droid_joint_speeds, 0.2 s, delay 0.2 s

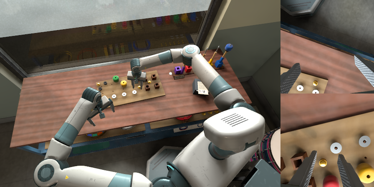R joints 87 22 -103 79 -90 76 -75, 684 -114 91, -1 0 -100, 74 67 -1, 50. L joints 93 46 -86 110 -86 95 -115, 570 235 252, 0 0 -100, 0 100 0, 128. Torso joints 728. Base. Camera 143 285 1176, 39 -30 -87, -63 -77 -1

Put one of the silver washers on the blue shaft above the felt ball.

[-0.01, -0.02, 0.00, -0.02, 0.00, 0.00, -0.01, 0.61, 0.00, 0.00, 0.00, 0.00, 0.00, 0.00, 0.00, 0.00, 0.000, 0.000, 0.000, 0.00]
